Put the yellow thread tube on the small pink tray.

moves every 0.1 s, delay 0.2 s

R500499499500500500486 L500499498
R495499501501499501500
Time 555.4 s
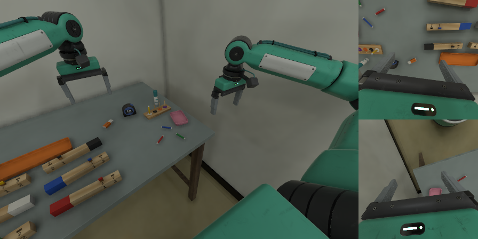C541 R545589368500600499414499449110e625547324 L421572365500600500414500449110e391531278

R486500505503499502482
R476501511505498504500
R467503516506496505486
R459504520508495506500
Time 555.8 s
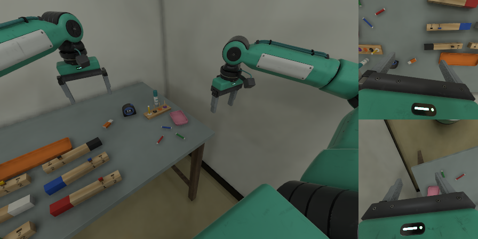C541 R541589370498600502414499448082e624546325 L421572365500600500414500449110e391531278

R453504523509495508486e474482520
R450505524509494509500
R450505525510494509486
R450506524510494508500
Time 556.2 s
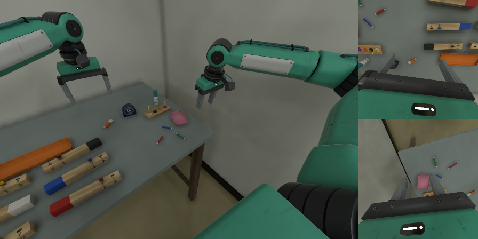C541 R524592380488599512418497442054e616540332 L421572365500600500414500449110e391531278

R450506525510494509485e469492519
R450507525510494509500e467494519
R451508525510495509500e468498518
R451509524510495509500e467501518
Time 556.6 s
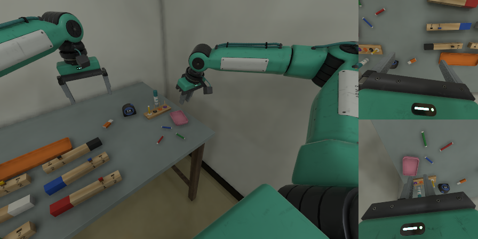C541 R503595391475594523424496435025e604535341 L421572365500600500414500448110e391531278

R452510524510494509500e467504517
R453511524510494508500e465506517
R453514525511495508500e466510516
R457516522510495508500e468512514
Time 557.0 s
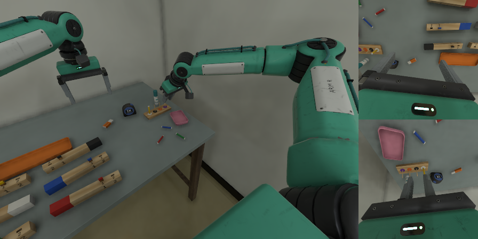C541 R483599402463587533430497429025e590535348 L421572365500600500414500449110e391531278

R464517519508495508500e471514512
R474515514507496506500
R483514509505498504500
R492509505503499503500
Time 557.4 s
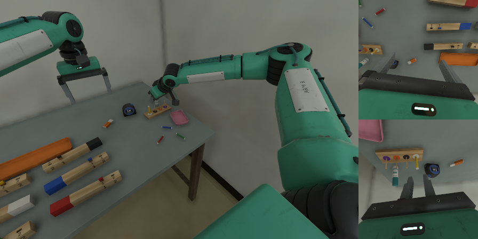C541 R467607412452578540435499424025e577539354 L421572365500600500414500449110e391531278

R497503501
hold
hold
hold
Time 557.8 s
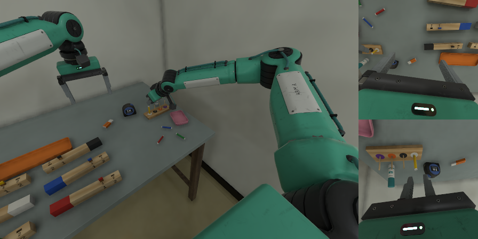C541 R463611414448575542437500423025e574542355 L421572365500600500414500449110e391531278

hold
hold
R500498498
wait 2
R499499499
R498507502
R496517505
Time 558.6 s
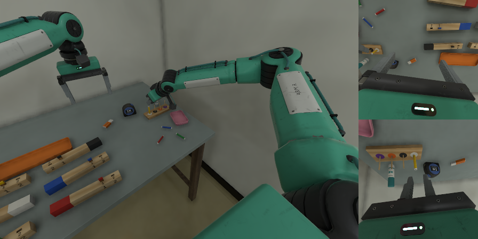C541 R463610414448575542436500423025e574542356 L421572365500600500414500449110e391531278

R494524507
R492526508
R493523506e482512505
R494517504e486507503
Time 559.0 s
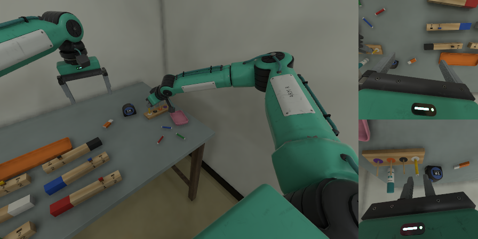C541 R462618417449575542436500423025e571546357 L421572365500600500414500449110e391531278

R496509502
R498505500
hold
hold
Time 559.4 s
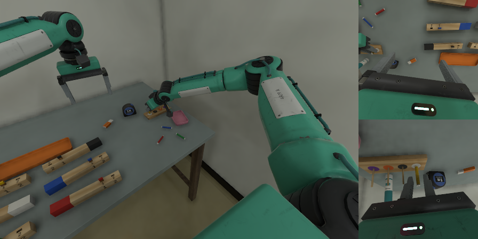C541 R459625419448575542436500423025e566550358 L421572365500600500414500449110e391531278

R500498499501500500475
hold
R500499498500500500500
hold
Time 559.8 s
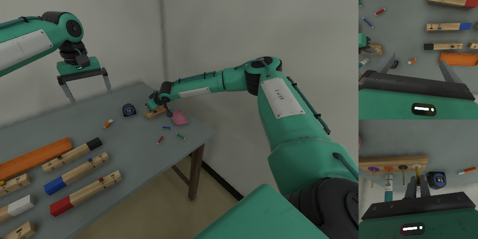C541 R459626419448574543437500423008e566550358 L421572365500600500414500449110e391531278

hold
hold
R500494498
R500488498
R499481499
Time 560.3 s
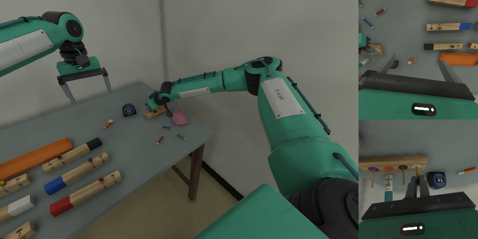C541 R459626419448574542436500423008e566550358 L421572365500600500414500449110e391531278

R499477499
R499475498
R500476498
R500478498e499491499
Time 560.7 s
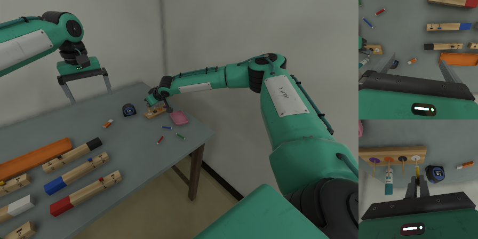C541 R459618419448574543436500423008e567547358 L421572365500600500414500449110e391531278

R500481499500500499500e498492499
R502485498499497496500e496491499
R506488497499495492500e494492500
R512492496498493487500
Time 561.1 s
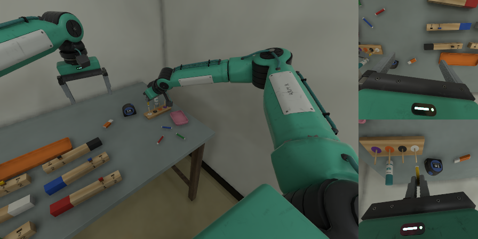C541 R460610419449575542437501422008e569543357 L421572365500600500414500449110e391531278

R517496495498492484500
R520499494498491483500
R520502494498490482500
R520503495497491482500
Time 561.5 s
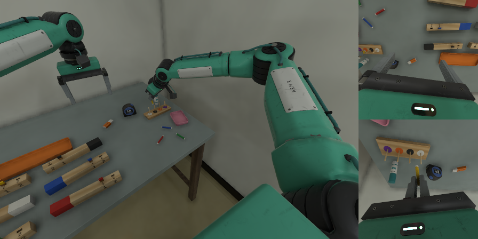C541 R465607418460585535447509416008e568539356 L421572365500600500414500449110e391531278

R520503495497491482500
R520504494498491483500
R519505494498491483500
R519505495497491483500
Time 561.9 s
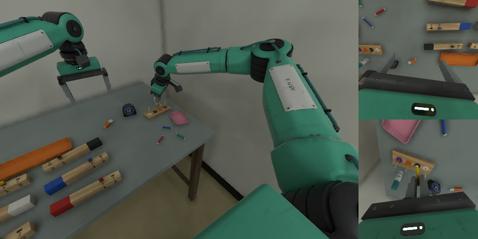C541 R474609416479594526463517409008e566537356 L421573365500600500414500449110e391531278

R519506495497491482500e484496500
R518507495498491482500e481497501
R518506495498490483500e482497501
R518506496498490483500
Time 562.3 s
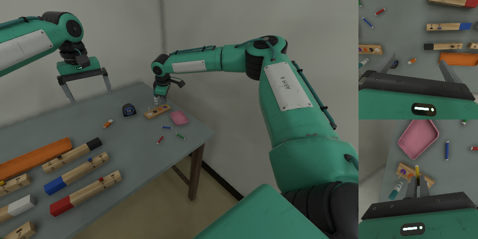C541 R483612414502598520483520404008e560535356 L421572365500600500414500449110e391531278

R518508496498491483500e484507503
R516510495498491483500e485513504
R516511496497491482500e483512503
R515511496497491482500
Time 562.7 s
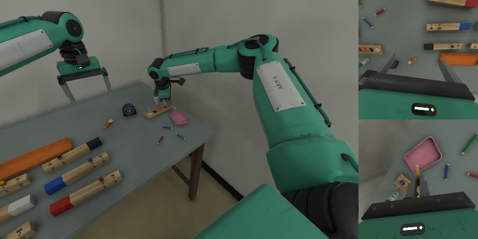C541 R491616412523595518502518402008e555536357 L421572365500600500414500449110e391531278

R513511496498491483500e482513503
R511513496498490483500e483518503
R510515497498491483500
R507516498498491483500
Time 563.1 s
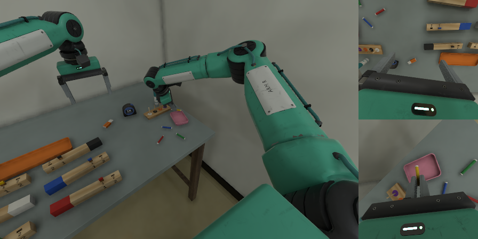C541 R497622411544588519520511403008e549541358 L421572365500600500414500448110e391531278

R505515498498492485500
R503513497498493488500
R501508499499494491500
R500504499500497495500
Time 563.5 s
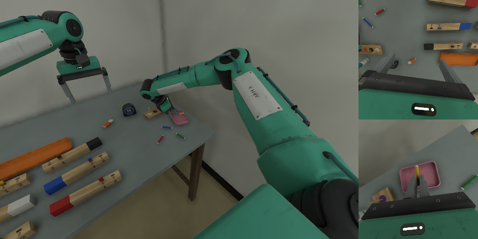C541 R499628411559578522531503405008e542544359 L421572365500600500414500449110e392531278

hold
hold
R500498499500500500500
hold
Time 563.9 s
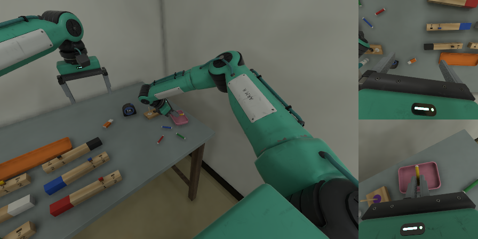C541 R499630411563574524535500406008e538546358 L421572365500600500414500449110e392531278

R500500498
R500505498
R500510499
R500510499e499515501
R500507499e500517502
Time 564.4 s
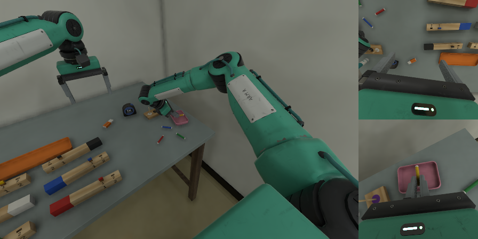C541 R499631411563574523535500406008e538547359 L421572365500600500414500449110e392531278

hold
hold
hold
hold
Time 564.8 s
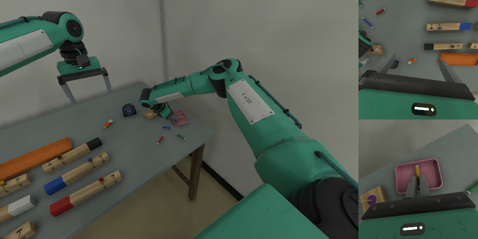C541 R499635411563574523535500406008e539552359 L421572365500600500414500449110e391531278

R500499499500500500514
hold
hold
R500498498
R500497498
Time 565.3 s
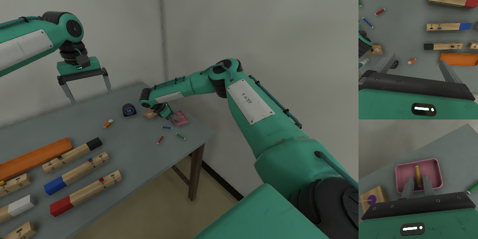C541 R499635411563574523535500406022e539552359 L421572365500600500414500449110e391531278

R499491498
R498484498
R495475497
R492468495500500500518
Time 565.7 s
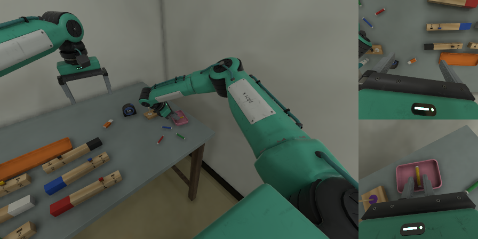C541 R499633411563574523535500406022e539551359 L421572365500600500414500449110e391531278

R489462494
R487461493500500500532e491481496
R487466493
R489473494
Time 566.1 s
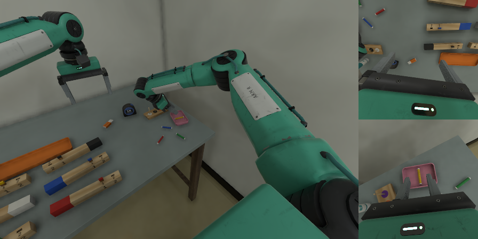C541 R495619409562575523535500406050e539545358 L421572365500600500414500449110e391531278

R494485497
hold
hold
hold
